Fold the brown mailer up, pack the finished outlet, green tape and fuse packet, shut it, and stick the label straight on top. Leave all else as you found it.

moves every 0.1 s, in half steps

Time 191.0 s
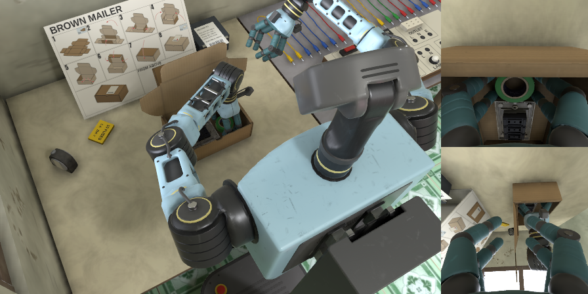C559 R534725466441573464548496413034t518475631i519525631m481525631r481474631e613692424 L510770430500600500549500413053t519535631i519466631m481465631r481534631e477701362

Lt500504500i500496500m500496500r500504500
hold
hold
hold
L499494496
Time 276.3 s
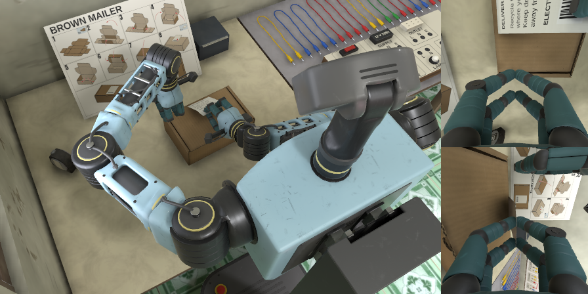C559 R501741420452544576477410537000t518497630i519508630m481507630r481496629e599723404 L472743421500600500553500415000t518507630i519494630m481495631r481508630e446685349

R513536479 L602504561
R510534482 L597516558
R508522488 L580532546
R504512493 L561544534
L536544520t500498499
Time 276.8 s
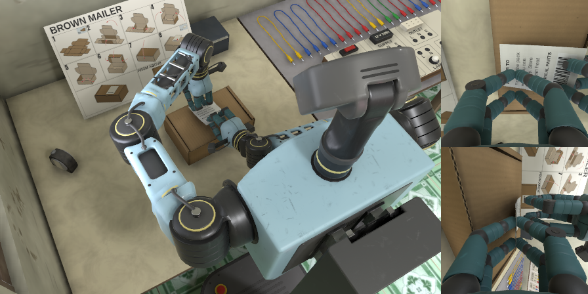C559 R503747417452544576477410537000t518497630i519508630m481507630r481496629e601724401 L490747432500600499553500415000t518507630i519494630m481495631r481508630e462686362

L517536507
L504528499
Rt500507496i500483491m500482490r500513493 L501522498
Rt500503499i500494498m500494497r500504498 L501518498
Rt500499500i500501500m500501500r500499500
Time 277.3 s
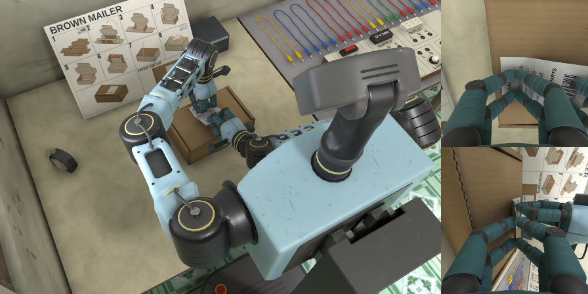C559 R503747417453544576477410537000t518496630i519508630m481507630r481496629e601724401 L493752434500600500553501415000t518507630i519494630m481495630r481508630e465688363

Rt500497500i500504500m500503500r500497500 Lt500492497i500511495m500511495r500488495
Rt500496500i500505500m500505500r500495500 Lt500486493i500520489m500519489r500480489
Rt500482500i500515500m500516500r500483500 Lt500484492i500523487m500522487r500477487
Rt500480500i500512501m500513501r500480501 L499514497r500478488
Rt500481500r500481501
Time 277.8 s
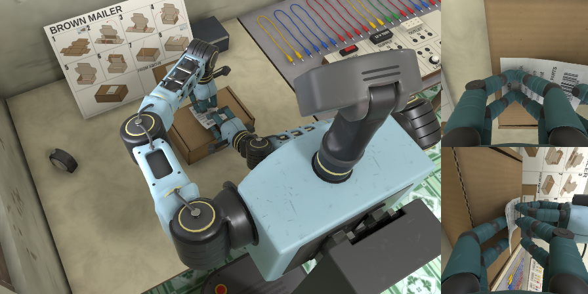C559 R503747417452544576477410537023t518480631i519520630m481520631r481482630e601724401 L493752434500600501553501415000t518505629i519495629m481496629r481507629e465688363

Rt500488499r500486500 Li500523488r500478488
Rr500491500 Lt500485493
Rt500502499i500493498m500492498r500506499 Lt500484493m500522488
Rt500511499i500483495m500483495r500520496
Rt500517496i500476490m500476490r500528491 Li500524487r500477488
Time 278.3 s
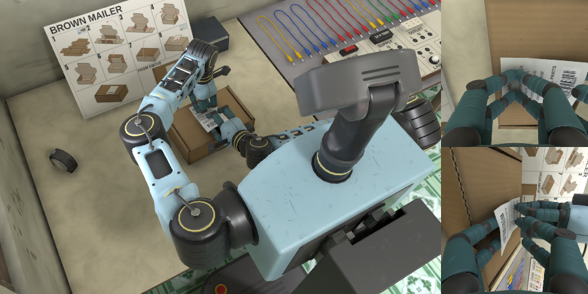C559 R503747417453544576477410537025t518475629i519516629m481516630r481478630e601724401 L493752434500600501553501415000t518505630i519495630m481497630r481507630e465688363

Rt500514496i500482492r500522492
Rt500508499i500491497m500491497r500512496
R505498491t500501502i500502503m500500502r500503501
R508498488t500498502i500505504m500503503r500499502e501498503
R509498486t500496502i500506504m500504503r500497502
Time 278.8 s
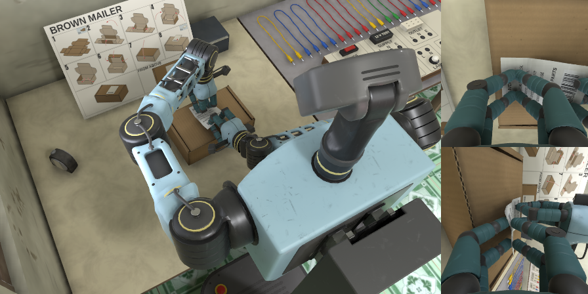C559 R504747417452544576477410537001t518486629i519503626m481504626r481489629e601724401 L493752434500600501553501415000t518506630i519496630m481497630r481507630e465688363

R509498484t500499501r500499501
R510498482i500504502m500503502r500499500
R513498479t500501500i500503502m500503502
R513496477
R513496477i500502501m500502501r500502499
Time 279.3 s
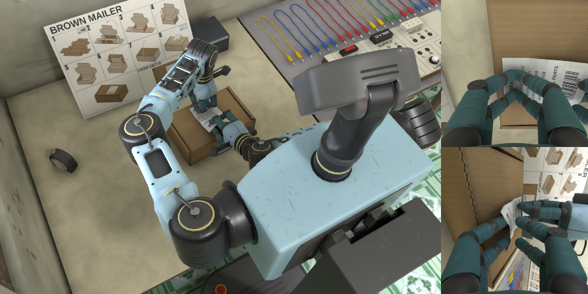C559 R505747415452544576477410537010t518483631i519509629m481509630r481484631e602724401 L493752433500600500553500415000t518506631i519496630m481497630r481507630e464688363

R511496478t501500500i500502501m500502501
R510498480r500502499
hold
hold
R507496485
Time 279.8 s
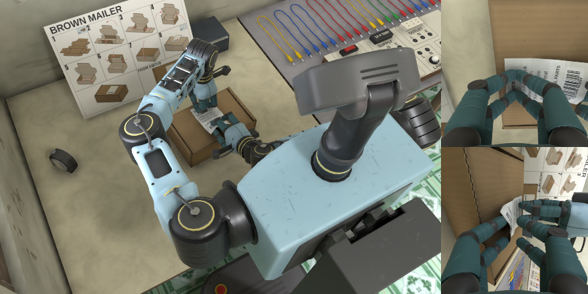C559 R506747413452543577477410537013t518482632i519511630m481510630r481483632e603725400 L493752433501600500553500415000t518506631i519496630m481497630r481507630e464688363

Rm500501500
hold
Rr500502499
R505498489t500498500i500509501m500509501r500497499
R508500488t500494500i500512501m500512501r500493499
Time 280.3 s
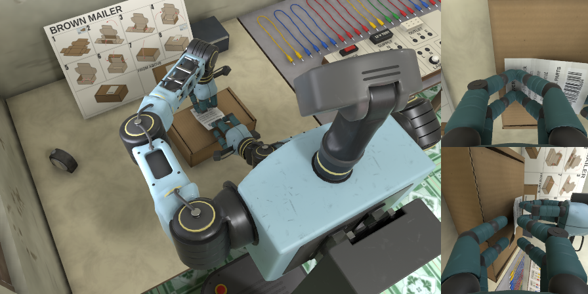C559 R507747411452544576477410537014t519482631i519513631m481513631r481483631e603725400 L493752433500600501553500415000t518506631i519496630m481497630r481507630e465688363

R505502489r500493500
R506502487m500506500r500496500
R506500487
hold
hold
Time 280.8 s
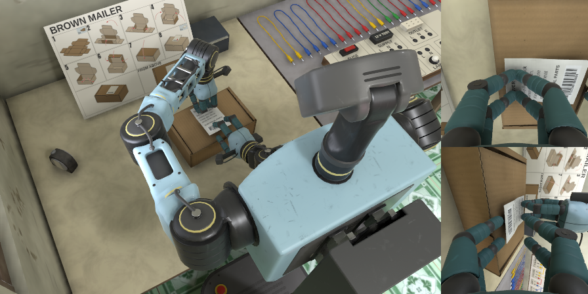C559 R508747409452544576477410537030t519477631i519523631m481523631r481477631e604725399 L493752433500600501553501415000t518506631i519496630m481497630r481507630e465688363

hold
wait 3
R499502502
R499502504
hold
hold
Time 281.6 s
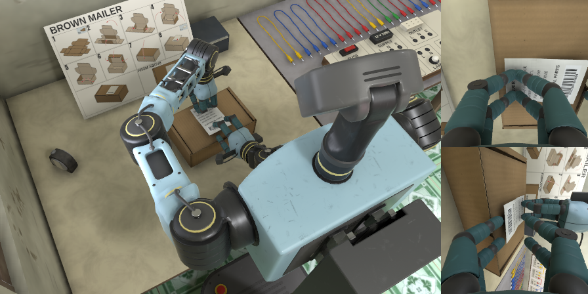C559 R508747409452544576477410537030t519477631i519523631m481523631r481477631e604725399 L493752433500600501553500415000t518506631i519496630m481497630r481507630e465688363

hold
R524494497 L500498494i500523487
R549488498e543486511 L505482489497498501500t500498501i500500501m500499501r500497501
R571480520e571470522 L513476479t500495498i500507497m500507497r500493497
R581478548e589452532 L520474469500498500500t500492496i500513494m500512494r500488494
R574478584e591438539 L522480463t500496496i500508495m500508495r500492495
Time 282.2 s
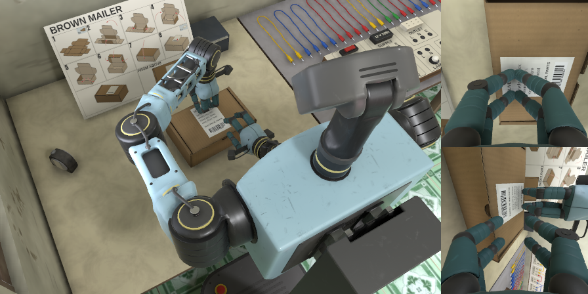C559 R518745413452544576477410538030t519477631i519523631m481523631r481477631e614721402 L495749431500600500554500416000t518506631i519494632m481495631r481507631e462687362

R560482611 L523488461t500501499i500501498m500500499r500499499
R547486626 L522494463t500512500i500487500m500486500r500511500
R540488626 L520496462t500512500i500486500r500512500
R535488609 L520500462
R528490586 L520504464t500504500
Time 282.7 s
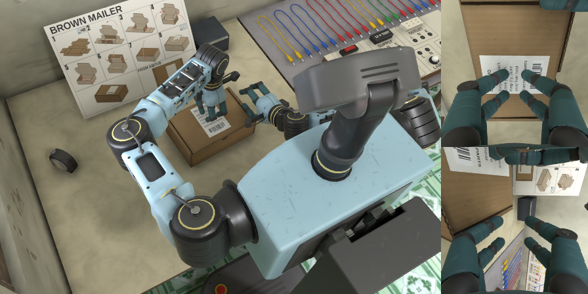C559 R528742437452544576477410537030t519477631i519523631m481523631r481477631e629708409 L499747424500600501554501416019t518518631i519483631m481483631r481517631e458688359

R519492554 L517512472i500498500
L510518482m500499500
L505522489
R500500500 L502522494e502502501
L499522496
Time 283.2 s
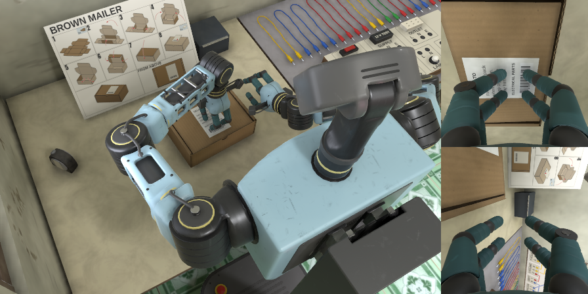C559 R531741444452544576477410537030t519477631i519523631m481523631r481477631e632704410 L502751420500600500554500416022t518519631i519481631m481481631r481519631e458690358

L499520496
L499514496
L501514496m500499501
hold
Li500499501
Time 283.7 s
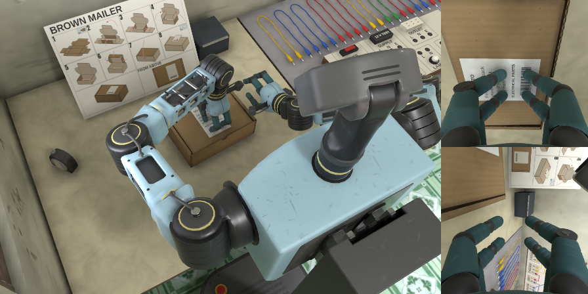C559 R531741444452544576477410537030t519477631i519523631m481523631r481477631e632704410 L502752420499600501554501416021t518519631i519482630m481482630r481519631e458690358

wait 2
L499492496i500499502m500498502
L494470492i500499501m500499501r500499500
L468452482t500496499i500506498m500505498r500494498
L437442468t500500501i500501500m500501500r500500501
L404454451i500499500m500499500
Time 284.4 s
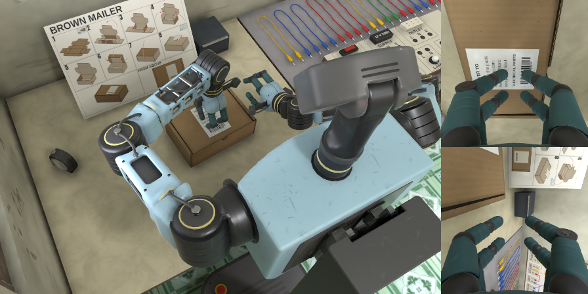C559 R531741445452544576477410538030t519477631i519523631m481523631r481477631e632704410 L498746418500600500554500416017t518517630i519484630m481483630r481517630e453688355

L386468443t500502501r500502501
L378480441r500501500e424482420
L384486443e435482421
L398488449e447480429
L416490459e462486442
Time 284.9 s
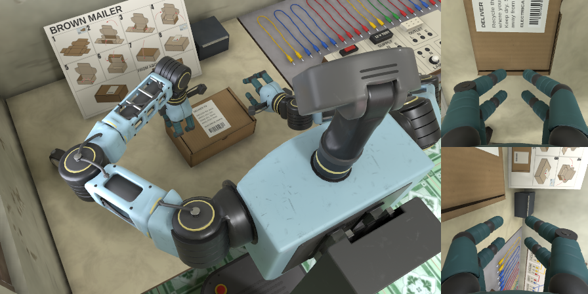C559 R530741444452544576477410537030t519477631i519523631m481523631r481477631e632704410 L474742407500600501554501416022t518519631i519481631m481481631r481519631e438684339

L446492473
hold
hold
hold
hold
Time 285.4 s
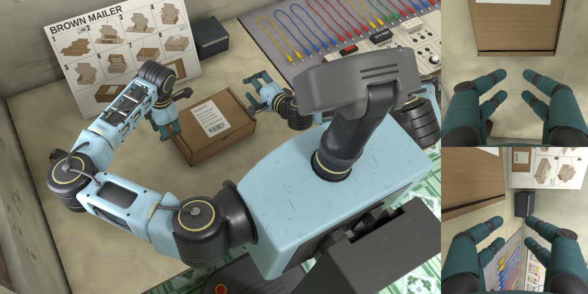C559 R530741444452544576477410537030t519477631i519523631m481523631r481477631e632704410 L467741404500600500554500416022t518519631i519481631m481481631r481519631e435683334

hold
hold
hold
hold
hold
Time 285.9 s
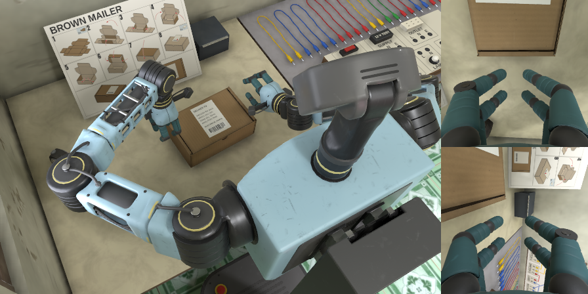C559 R530741444452544576477410537030t519477631i519523631m481523631r481477631e632704410 L467741404500600500554500416022t518519631i519481631m481481631r481519631e435683334

hold
hold
hold
hold
hold
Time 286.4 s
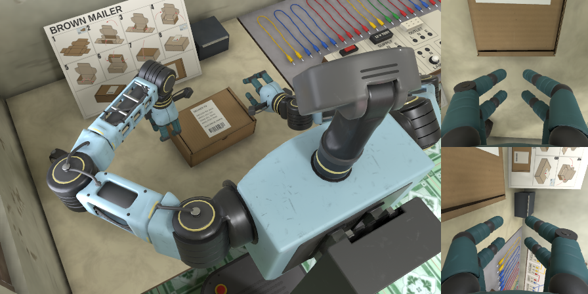C559 R530741444452544576477410537030t519477631i519523631m481523631r481477631e632704410 L468741404500600500554500416022t518519631i519481631m481481631r481519631e435683334

done
